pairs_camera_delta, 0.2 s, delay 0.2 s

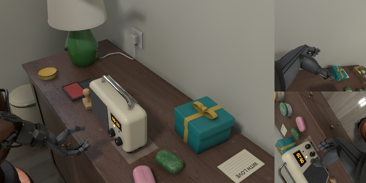R -156 134 843, 85 -31 43, 14 91 38, 43, tips 12 11 104, 17 67 105, 3 67 105, -10 67 102. L -125 -346 958, 59 72 -37, -78 37 -51, 81, tips 13 10 103, 18 -89 104, 3 -89 105, -11 -90 102. Camera 700, -2 -81 -58

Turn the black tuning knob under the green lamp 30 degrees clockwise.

done
